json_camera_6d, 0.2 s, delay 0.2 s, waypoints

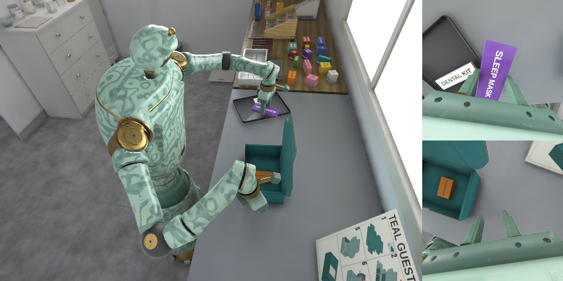R 158 211 864, 36 55 76, 39 65 -65, 39. L 269 -158 1288, 7 69 72, -52 64 -57, 54. Base. Camera 927, -7 -70 -72
{"right": {"position": [0.158, 0.211, 0.864], "rotation": [0.846, -0.533, -0.022, 0.391, 0.647, -0.655], "gripper": 0.039}, "left": {"position": [0.269, -0.158, 1.288], "rotation": [0.852, 0.333, -0.404, -0.519, 0.639, -0.568], "gripper": 0.054}, "base": [0.000, 0.000, 0.000]}

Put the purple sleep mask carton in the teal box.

{"right": {"position": [0.158, 0.210, 0.864], "rotation": [0.847, -0.530, -0.029, 0.385, 0.651, -0.654], "gripper": 0.039}, "left": {"position": [0.228, -0.084, 1.198], "rotation": [0.978, 0.100, -0.181, -0.198, 0.712, -0.674], "gripper": 0.051}, "base": [0.000, 0.000, 0.000]}
